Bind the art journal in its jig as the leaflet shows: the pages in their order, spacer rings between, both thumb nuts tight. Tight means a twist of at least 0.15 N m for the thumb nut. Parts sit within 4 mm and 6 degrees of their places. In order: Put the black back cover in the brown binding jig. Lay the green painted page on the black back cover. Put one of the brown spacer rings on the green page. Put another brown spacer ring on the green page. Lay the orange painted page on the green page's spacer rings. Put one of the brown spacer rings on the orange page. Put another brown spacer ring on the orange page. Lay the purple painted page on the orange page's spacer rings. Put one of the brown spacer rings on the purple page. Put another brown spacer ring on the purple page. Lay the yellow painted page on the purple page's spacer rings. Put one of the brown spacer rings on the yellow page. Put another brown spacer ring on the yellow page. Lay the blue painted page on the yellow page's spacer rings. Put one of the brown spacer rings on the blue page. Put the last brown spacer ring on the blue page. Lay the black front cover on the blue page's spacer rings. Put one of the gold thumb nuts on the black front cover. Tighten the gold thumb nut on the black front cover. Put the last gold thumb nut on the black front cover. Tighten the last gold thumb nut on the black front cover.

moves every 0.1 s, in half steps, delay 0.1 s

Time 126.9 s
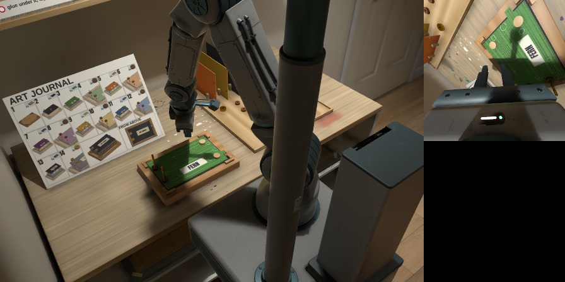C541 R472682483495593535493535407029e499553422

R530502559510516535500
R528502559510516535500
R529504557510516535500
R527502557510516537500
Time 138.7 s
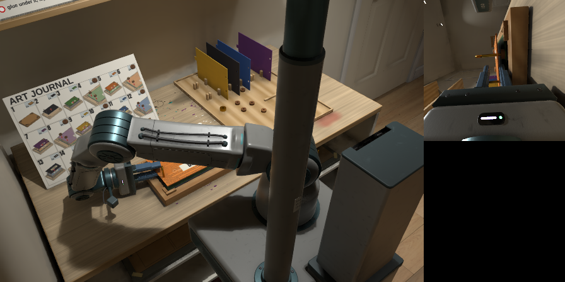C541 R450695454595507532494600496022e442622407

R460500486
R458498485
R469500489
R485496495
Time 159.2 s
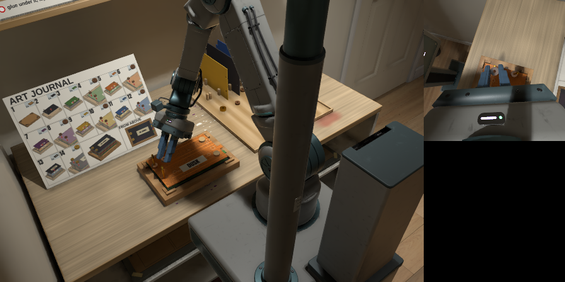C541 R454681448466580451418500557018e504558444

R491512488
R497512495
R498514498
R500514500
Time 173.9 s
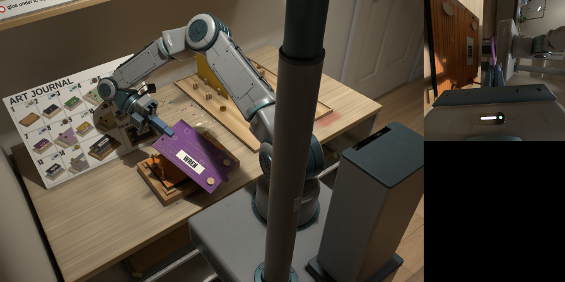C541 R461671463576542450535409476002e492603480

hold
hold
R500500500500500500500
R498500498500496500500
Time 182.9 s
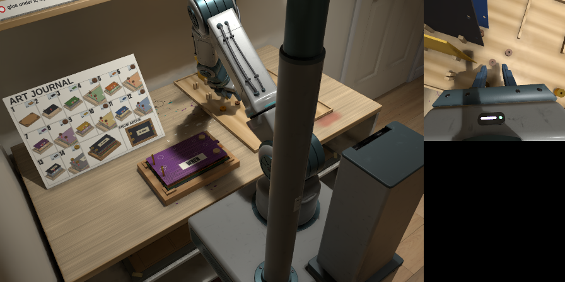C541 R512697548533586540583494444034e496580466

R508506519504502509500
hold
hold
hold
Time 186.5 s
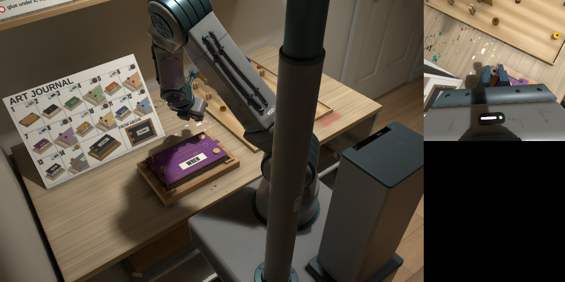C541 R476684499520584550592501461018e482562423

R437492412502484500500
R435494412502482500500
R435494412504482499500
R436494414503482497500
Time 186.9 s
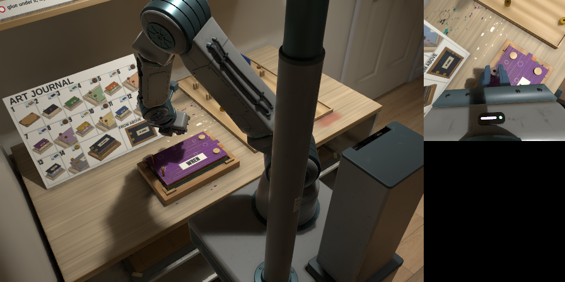C541 R462682480514583554596501473018e482560409

R436494414503480497500
R444498424504482499500
R455502436502486500500
R470502459502490500500e496506472
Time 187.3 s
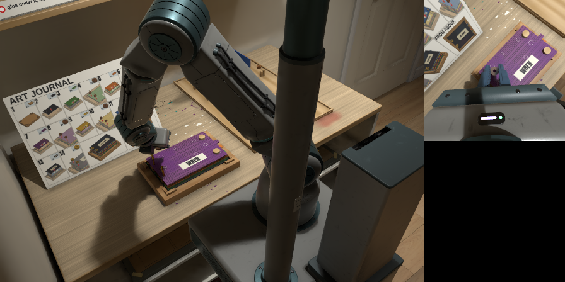C541 R449681462508581558599500487018e482560398

R483502477e498504480
R492500490500498500500
R498500498
R500500502
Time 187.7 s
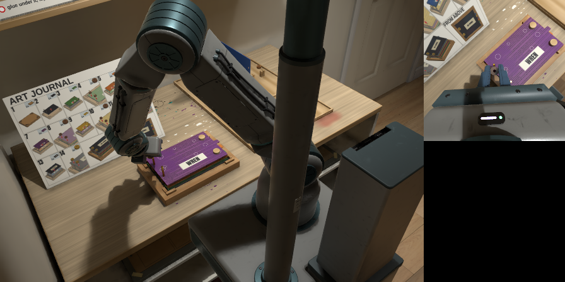C541 R444681456505580559600500491018e482561394

hold
hold
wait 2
R501502506
R501504512
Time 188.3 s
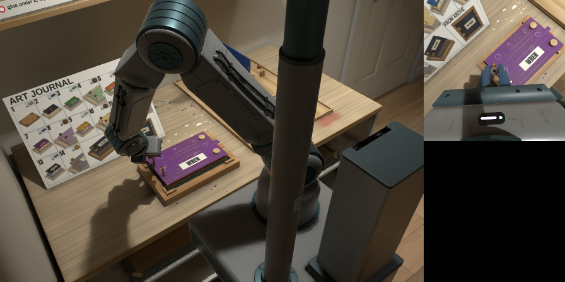C541 R444681456505580559600500491018e482561394

R500506520
R501508522
R502510516
R502514508
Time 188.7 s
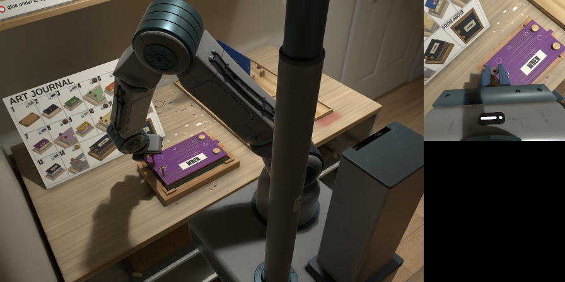C541 R445683460506580559600500491018e480562396

R500514502
R500514500
R500516500
R500518498
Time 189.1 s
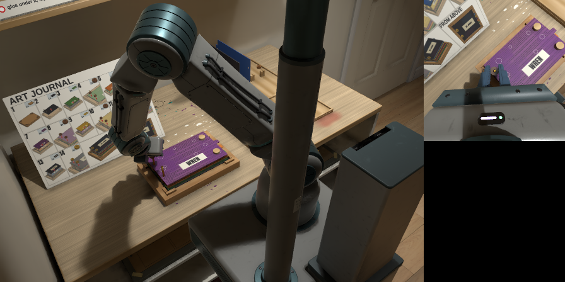C541 R445686461505580559600500491018e477564395

R502514498
R502508500
R502506500
R500504500
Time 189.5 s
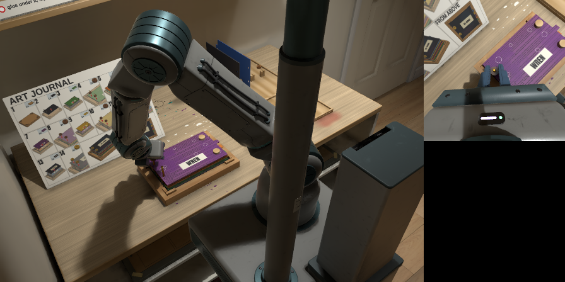C541 R445688460505580559600500491018e475566394

hold
hold
R500512500
R500524500
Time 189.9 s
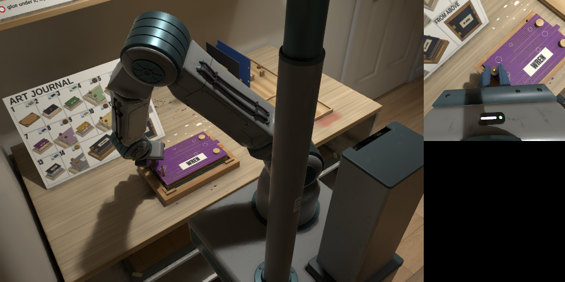C541 R445689460506580559600500491018e474566394

R500526500
R500520500500500500515
R500510500500500500512
hold
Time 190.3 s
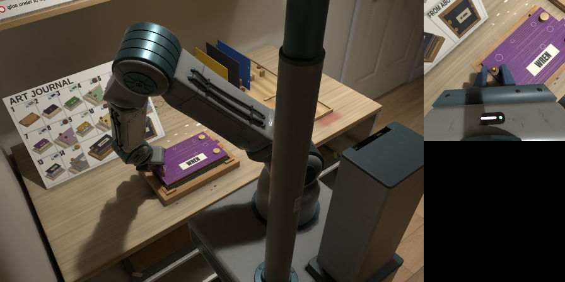C541 R445694460506580559600500491032e470570393

hold
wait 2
R500492502
R502480502
R502460502
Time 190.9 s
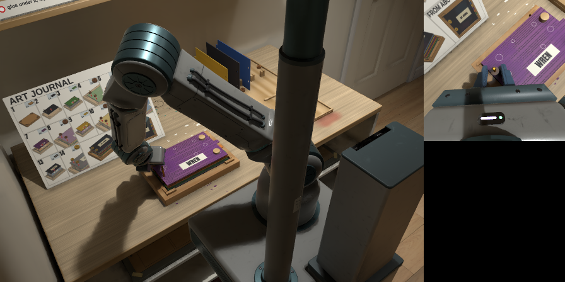C541 R445693461506580559600499491030e470570393

R506444507498502502500
R519440520498506502500
R535450537498508500500
R551472554498514500500
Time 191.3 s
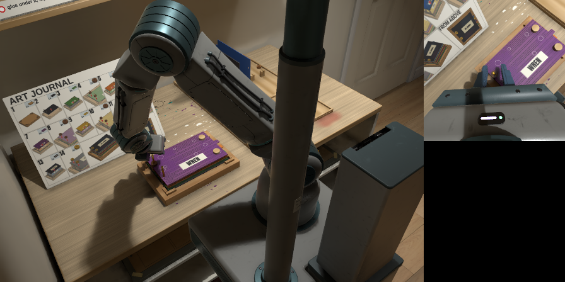C541 R447683462506581559599501490030e480562397

R563494570498518500504
R571508578498520500500e493504534
R576512582498520500500
R576510582498520500500
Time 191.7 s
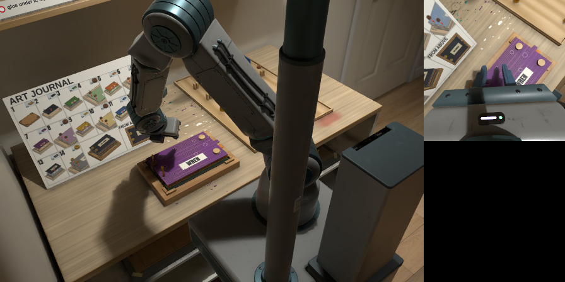C541 R459680476512582556598501478034e483559405

R578512581498520500500
R576514582498522502500
R576514582497520503500
R576516582496520501500
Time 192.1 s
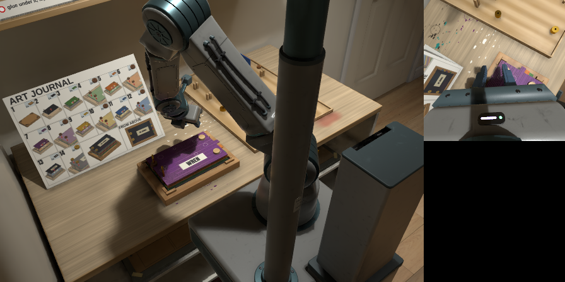C541 R475683494520583553593501463034e481562417

R576518582498520500500
R573520580498520502500
R573524578498520502500
R575524580498522502500
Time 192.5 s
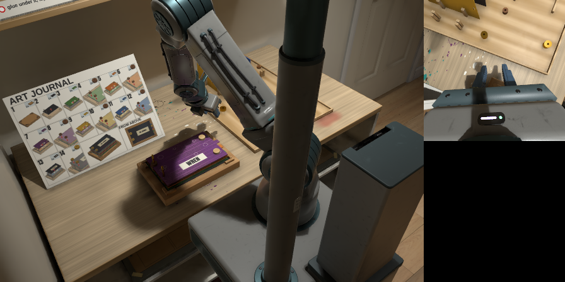C541 R491687511526584547587501450034e483565434

R573524580498520500500
R573524580496520501500
R573524578497520503500
R573522578498520502500
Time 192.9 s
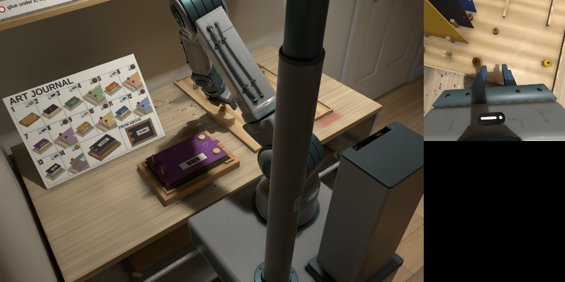C541 R507692528533585541578500437034e490571452

R570522577498518500500
R562520568498516500500
R553518556498514502500
R535510537500510502500
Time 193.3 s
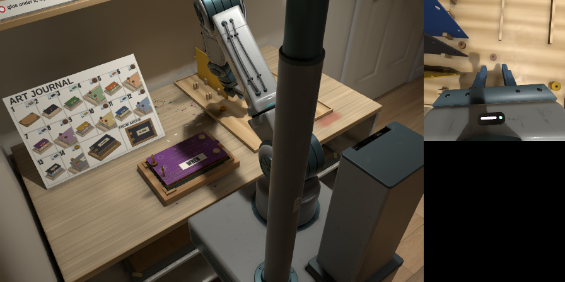C541 R522697544537586534568499427034e501579468

R519506520500506500500
R506502509
hold
hold
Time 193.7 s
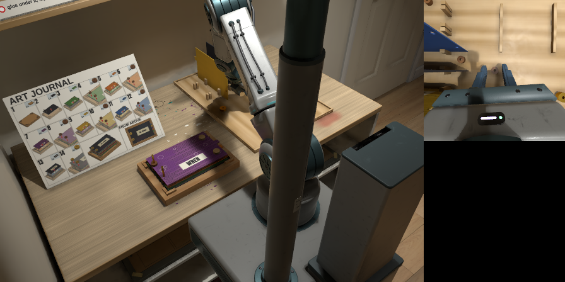C541 R527699550539587532564499423034e505582473

hold
hold
R500506500
R502514500
R502526502
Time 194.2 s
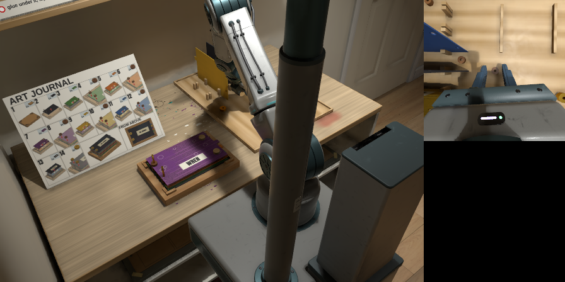C541 R527699550538587532564500424034e505582473

R502530502
R500526500
R498514500
R500506500
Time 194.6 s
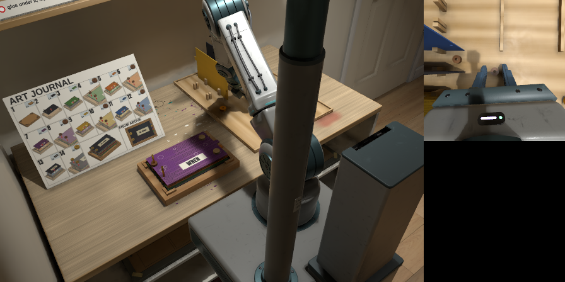C541 R528704550539587532564499423034e503586475

hold
hold
R500500500500500500466
hold
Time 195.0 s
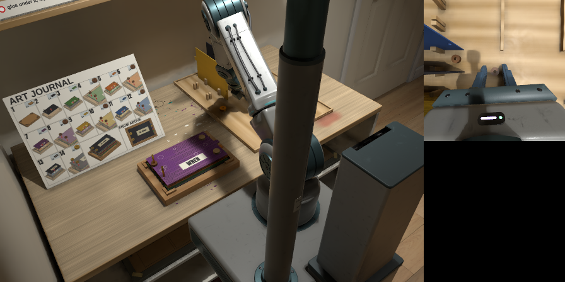C541 R528705550538587532564500424034e503587476

hold
hold
hold
hold
